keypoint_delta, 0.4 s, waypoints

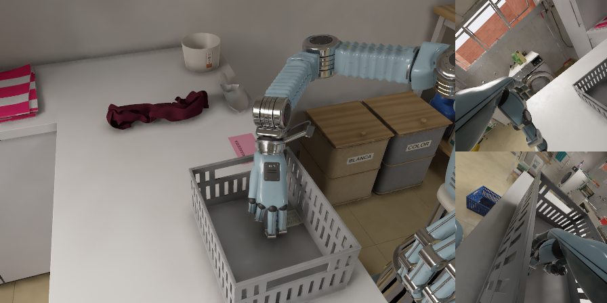R 101 686 588, -5 95 31, -1 31 -95, 23, tips 17 69 126, 26 109 127, 7 109 127, -9 63 72, -21 61 63. L 250 348 236, 0 100 0, 95 0 30, 108, tips 16 -23 126, 25 -155 127, 6 -155 127, -11 -156 122, -28 -156 103. Camera 1523, 0 64 77, 100 0 0

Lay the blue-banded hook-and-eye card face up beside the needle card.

R509502503500498504500501495t500500500i501500500m500500500r500501499l501500500 L500500500
